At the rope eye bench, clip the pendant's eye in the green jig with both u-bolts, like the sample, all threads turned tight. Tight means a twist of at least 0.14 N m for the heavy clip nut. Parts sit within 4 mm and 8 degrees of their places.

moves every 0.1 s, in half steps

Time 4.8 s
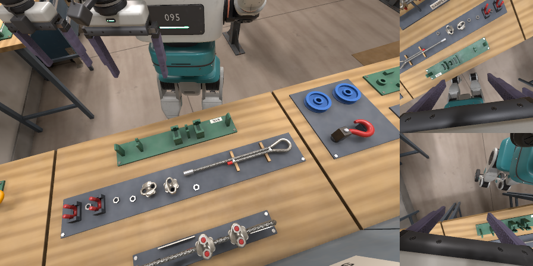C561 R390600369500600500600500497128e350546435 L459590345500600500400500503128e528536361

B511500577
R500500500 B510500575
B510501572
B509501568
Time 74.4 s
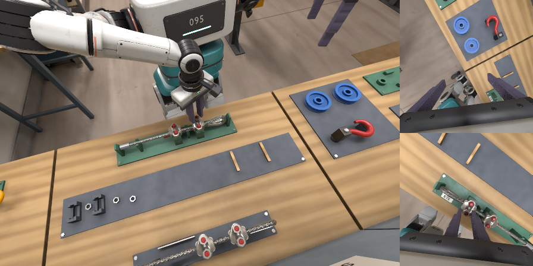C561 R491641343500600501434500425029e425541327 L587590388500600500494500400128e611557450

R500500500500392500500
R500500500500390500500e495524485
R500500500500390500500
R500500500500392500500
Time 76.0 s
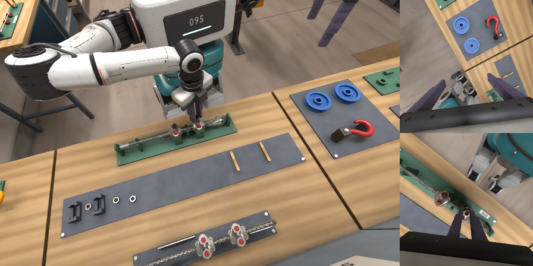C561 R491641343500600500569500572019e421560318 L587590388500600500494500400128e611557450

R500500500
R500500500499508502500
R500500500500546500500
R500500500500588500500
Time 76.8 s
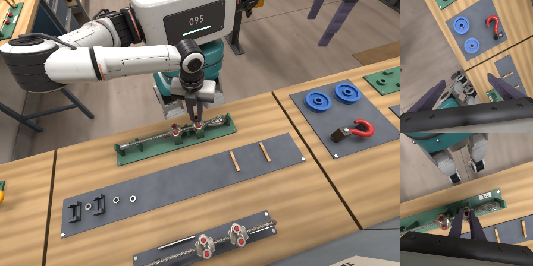C561 R491641343499600500596501473019e422556319 L587590388500600500494500400128e611556451

R500500500500610500500
R500500500500608500500
R500500500500608500500e504476511
R500500500500610500500
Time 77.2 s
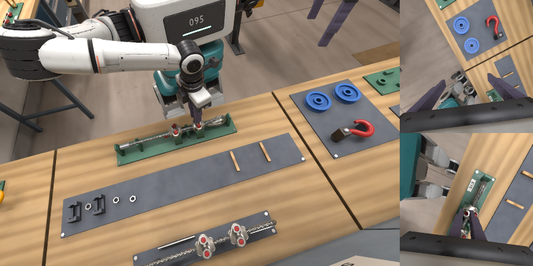C561 R491641343500600501545501411019e423551321 L587590388500600500494500400128e611557450

R500500500499610502500
R500500500499608502500e507472514
R500498500498608499500
R500498500497610500500
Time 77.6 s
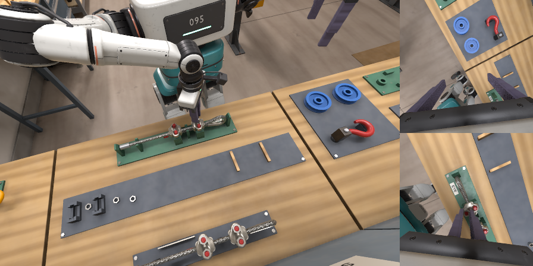C561 R491641343500600501463501407019e424546324 L587590388500600500494500400128e611557450

R501498498499610502500
R501498498500608500500e507468519
R498498499500608500500
R498498499500610500500
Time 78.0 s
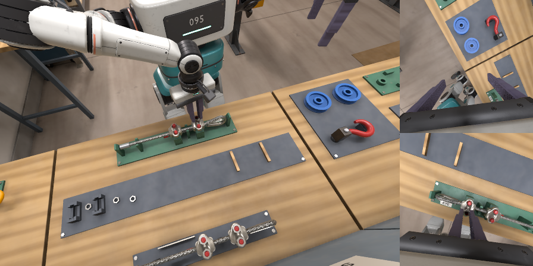C561 R491641343501600501411501455019e425540328 L587590388500600500494500400128e611557450

R500498500499610502500e515464526
R500498500499600502510
R500498500499562502500
hold
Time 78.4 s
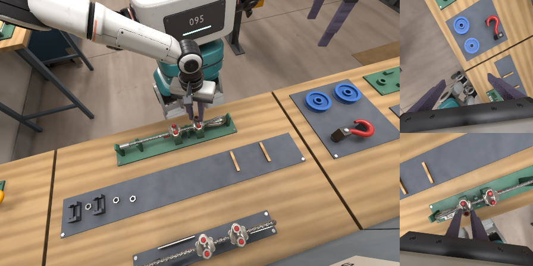C561 R491641343501600500403501523029e428534333 L587590388500600500494500400128e611557450

hold
R500500500500492500500
R500500500500454500500
R499500502500412500500
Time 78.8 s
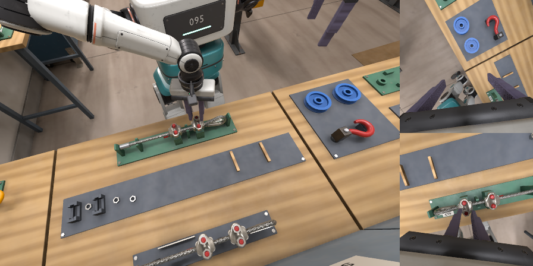C561 R491641343501600500400501499029e427535332 L587590388500600500494500400128e611557450

R500500500500394500500e488530477
R500500500500392500500
R500500500500392500500
R500502500500390500500e492528482
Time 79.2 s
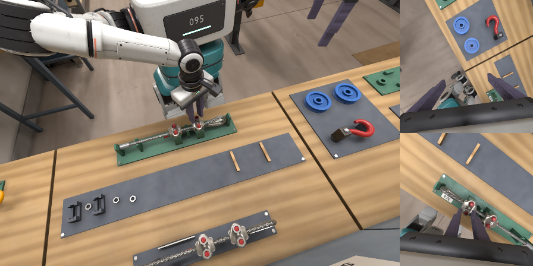C561 R491641343500600500433500425029e425542326 L587590388500600500494500400128e611557451

R500502500500390500500
R500500500500392500500
R500500500500392500500e495522488
R500500500500392500500
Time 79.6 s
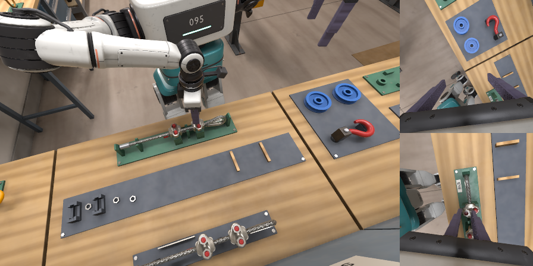C561 R491641343500600500511500401029e423548323 L587590388500600500494500400128e611557450

R500500500500390500500
R500500500500390500500
R500500500500392500500e499518492
R500500500500392500500
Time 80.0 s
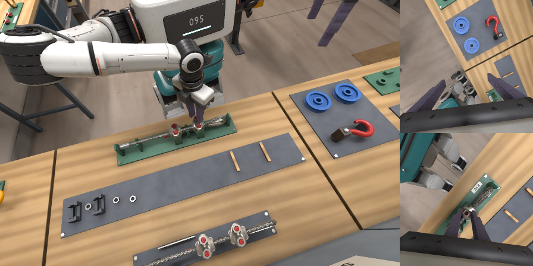C561 R491641343500600500575500434029e423553321 L587590388500600500494500400128e611557450

R500500500500392500500
R500500500500390500500e500518494
R500500500499390502500
R500500500499392502500
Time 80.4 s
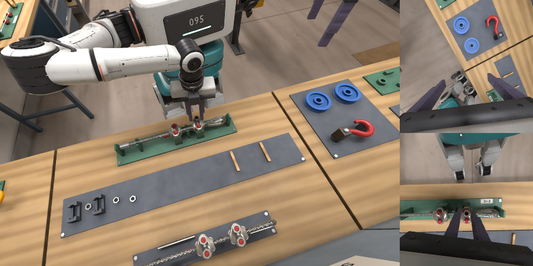C561 R491641343500600499598500522029e422557319 L587590388500600500494500400128e611557450

R500500500500392500500e500518494
R500502500500398500484
R500500500500438500500
R500500500502480501500
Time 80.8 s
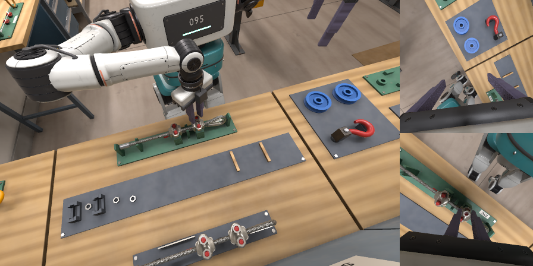C561 R491641343500600500569500572027e421561318 L587590388500600500494500400128e611557450

hold
R500500500500500500500
hold
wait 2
R500500500500546500500
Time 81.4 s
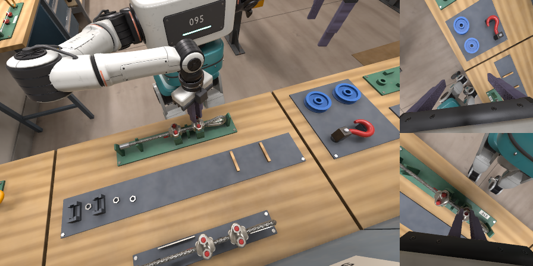C561 R491641343500600500569500572019e422561318 L587590388500600500494500400128e611557450

R500500500500594500500e505482507
R500500500500608500500
R500500500500608500500e503478508
R500500500500608500500
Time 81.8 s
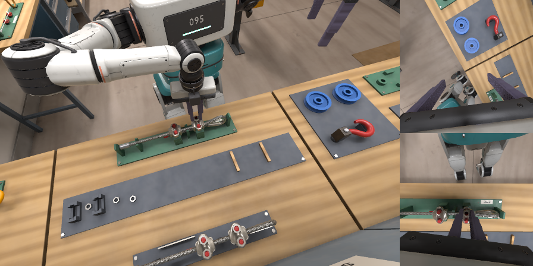C561 R491641343500600500600500504019e422557319 L587590388500600500494500400128e611557450

R500500500500608500500
R500500500500610500500e502476510
R500500500500610500500
R500500500499610502500
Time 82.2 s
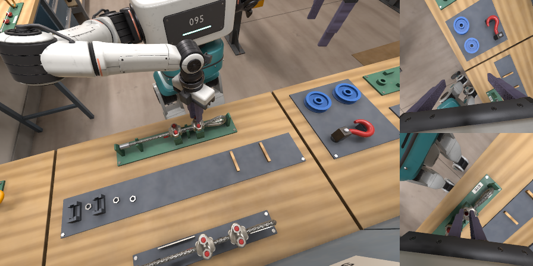C561 R491641343500600501577501436019e423553321 L587590388500600500494500400128e611557450

R498500499499608502500
R498500499500608500500e502474513
R500500500500610500500
R500498500499610502500
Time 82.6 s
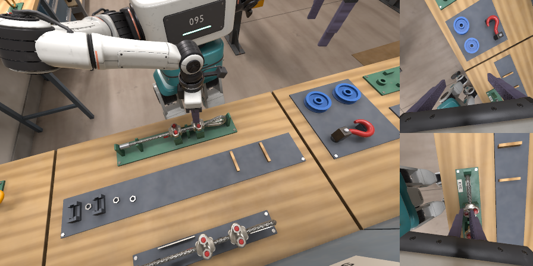C561 R491641343500600501494501400019e423548323 L587590388500600500494500400128e611556451

R500498500499608502500
R500498500500608500500e506470518
R500498500498608499500
R500498500499610502500
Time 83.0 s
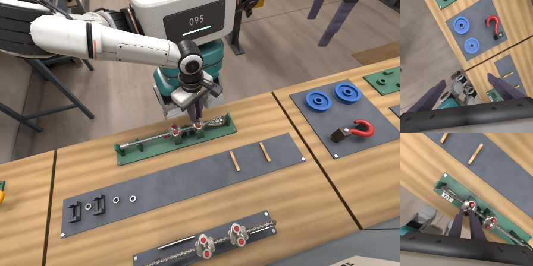C561 R491641343501600501422501438019e425542326 L587590388500600500494500400128e611556451

R500498500499610502500
R500498500500608500500e513464527
R498498499500600500510
R500498500500562500500
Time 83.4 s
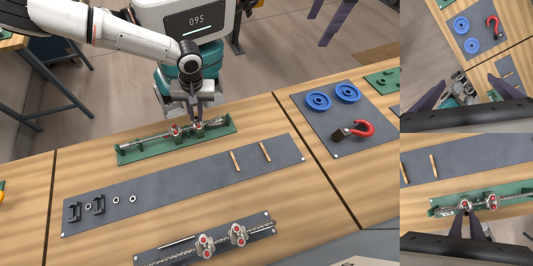C561 R491641343501600501401501514019e427535332 L587590388500600500494500400128e611557451

R500498500499522502500
hold
R500500500500492500500
R500500500500452500500
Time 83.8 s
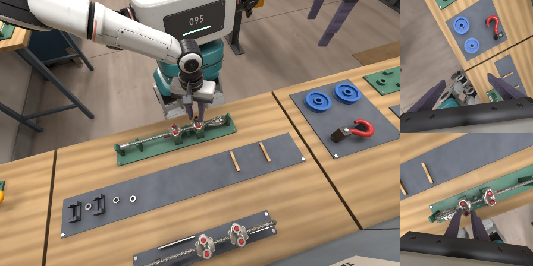C561 R491641343501600500402501522029e428534332 L587590388500600500494500400128e611556450

R500500500500412500500
R500500500500394500500
R500500500500392500500
R500500500500392500500e492528482
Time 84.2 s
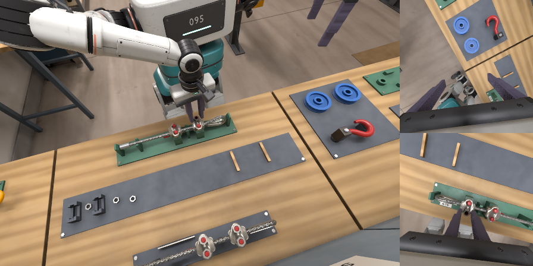C561 R491641343500600500414500450029e425541327 L587590388500600500494500400128e611557451

R500500500500390500500
R500500500500390500500
R500500500500392500500e493524486
R500500500500392500500
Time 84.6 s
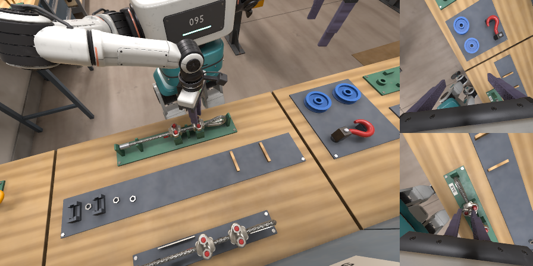C561 R491641343500600500480500402029e424547324 L587590388500600500494500400128e611557450

R500500500500390500500
R500500500500390500500e496522489
R500502500500392500500
R500502500500392500500
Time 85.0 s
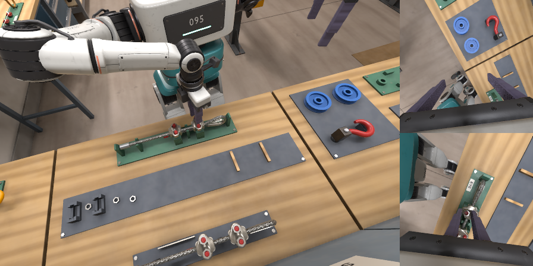C561 R491641343500600500551500414029e423553321 L587590388500600500494500400128e611557450

R500500500500392500500e501520493
R500500500499392502500
R500500500500390500500
R500500500502390501500e495514493
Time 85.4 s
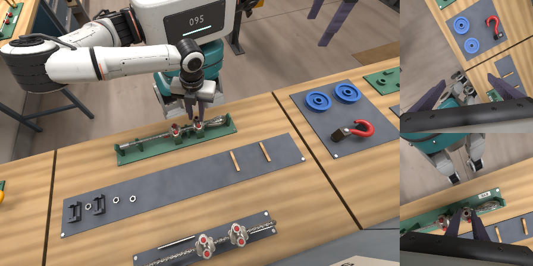C561 R491641343500600499598500480029e422558319 L587590388500600500494500400128e611557450

R498500499500392500500
R500500500500392500500
R500502500500398500484
R500500500499438502500e500504497
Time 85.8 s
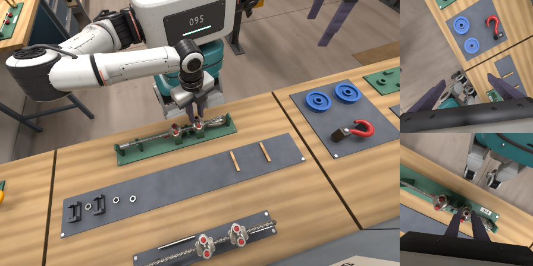C561 R491641343500600500575500566029e421562317 L587590388500600500494500400128e611557450

R500500500499480502500
R500500500500496500500
R500500500500508500500
R500500500500548500500
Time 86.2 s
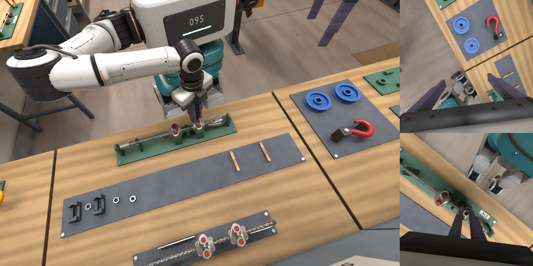C561 R491641343500600500570500571019e422561318 L587590388500600500494500400128e611557450

R500500500500588500500
R500500500500606500500e502480507
R500498500500608500500
R500498500500608500500
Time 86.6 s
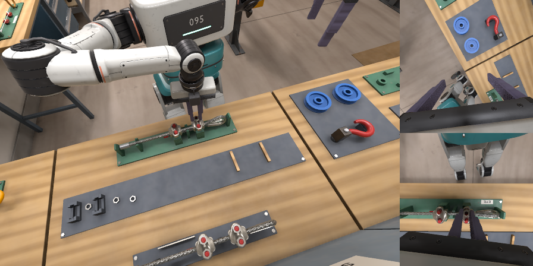C561 R491641343499600500600501504019e422558319 L587590388500600500494500400128e611557450

R500498500500610500500e503478508
R500498500500610500500
R500498500498608499500
R500498500498608499500e505476512
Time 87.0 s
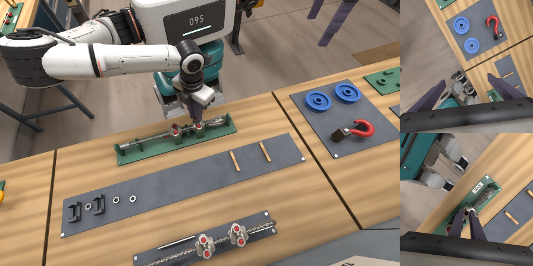C561 R491641343500600500570500429019e422554320 L587590388500600500494500400128e611556451

R500498500500610500500
R500498500500610500500
R500498500500608500500e507474514
R500498500500608500500
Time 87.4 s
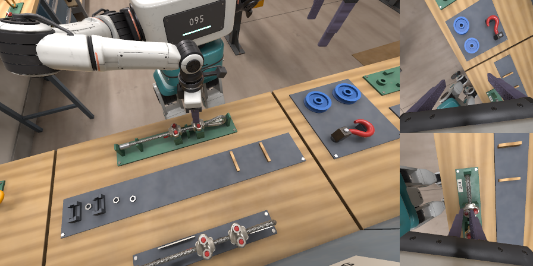C561 R491641343500600501494501400019e423548323 L587590388500600500494500400128e611557451

R500498500499610502500
R500498500499610502500e508470518
R500498500500608500500
R500498500500608500500
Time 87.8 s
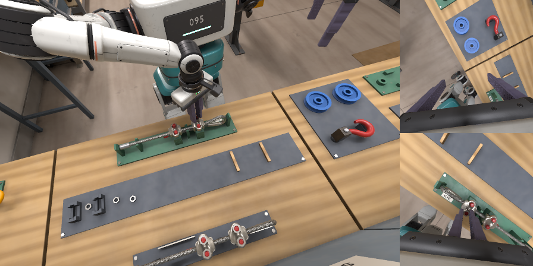C561 R491641343500600501422501438019e424543326 L588590388500600500494500400128e611557450

R500498500500608500500e512464523
R500498500499610502500
R500498500499602502510
R500498500500562500500
